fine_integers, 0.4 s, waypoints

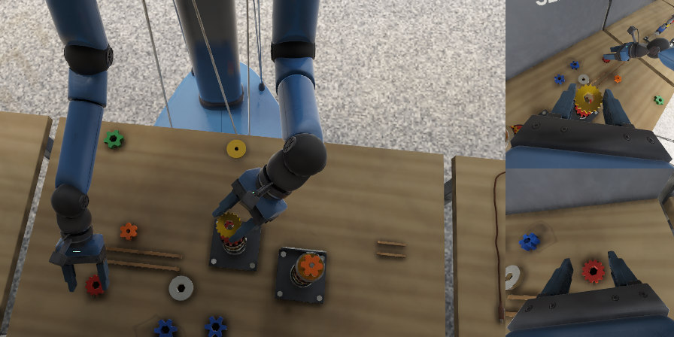R 647 -268 62, 74 2 -67, 3 -100 0, 66. L 554 74 285, 40 -63 -67, -85 -53 0, 50. Base. Camera 733 128 1220, -30 0 -95, 2 100 -1
64706,-26842,6167,-28562,-358,-12726,6613,55380,7411,28457,22376,-12362,10054,5010,0,0,0

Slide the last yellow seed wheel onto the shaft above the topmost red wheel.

64701,-26835,6180,-28561,-357,-12728,6613,55355,7473,26339,22454,-12275,10077,4025,11,-9,-1
